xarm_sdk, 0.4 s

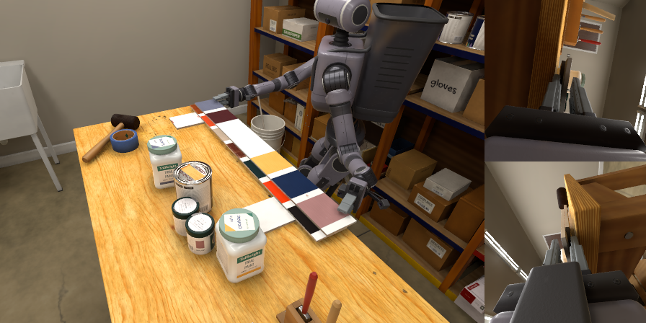R 584 188 971, 59 81 0, 0 0 -100, 20. L -23 792 970, 34 94 1, 0 -1 100, 20. Camera 88 1484 1588, 22 -79 -57, -96 -28 2
right.set_servo_cartesian([583.9, 187.8, 970.6, -89.8, 0.1, -36.2])
right.set_gripper_position(185)
left.set_servo_cartesian([-22.8, 792.1, 969.9, 89.5, -0.4, 160.2])
left.set_gripper_position(179)

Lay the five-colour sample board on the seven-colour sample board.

right.set_servo_cartesian([572.2, 174.9, 969.1, -90.1, 0.0, -36.5])
right.set_gripper_position(187)
left.set_servo_cartesian([-34.9, 779.8, 969.4, 89.8, -0.7, 160.2])
left.set_gripper_position(189)
